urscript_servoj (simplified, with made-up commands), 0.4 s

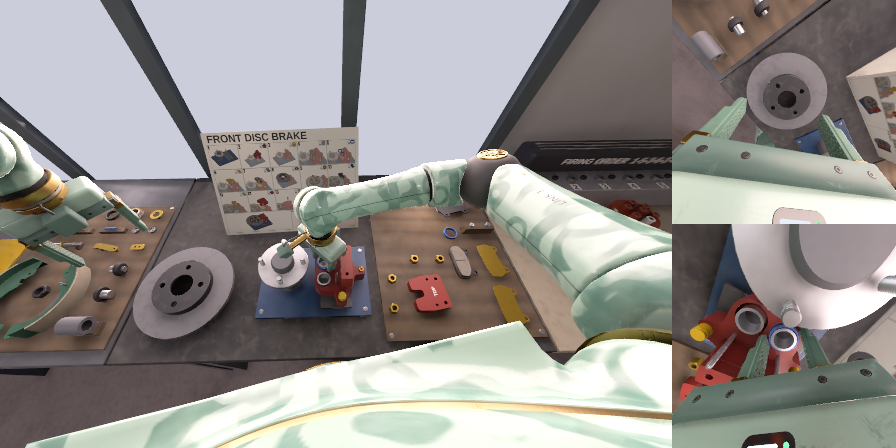R joints 75 19 -99 100 97 -95 -11, 385 -39 66, -1 0 -100, 83 56 -1, 44. L joints 118 66 -122 107 124 -93 100, 431 367 224, -1 0 -100, 57 -82 0, 100. Torso joints 395. Base. Head -12 54. Camera 118 -15 595, 57 -12 -81, -21 -98 0
right: servoj([1.3027, 0.3280, -1.7223, 1.7454, 1.6996, -1.6567, -0.1936])
right: rq_move(153)
left: servoj([2.0522, 1.1525, -2.1244, 1.8699, 2.1589, -1.6192, 1.7471])
left: rq_move(23)
set_torso([0.395])
set_base([0.000, 0.000, 0.0000])
set_head([-0.2085, 0.9434])

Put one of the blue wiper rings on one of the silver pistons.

right: servoj([1.3108, 0.3294, -1.7215, 1.7545, 1.7095, -1.6622, -0.1856])
right: rq_move(129)
set_base([0.000, 0.000, -0.0002])
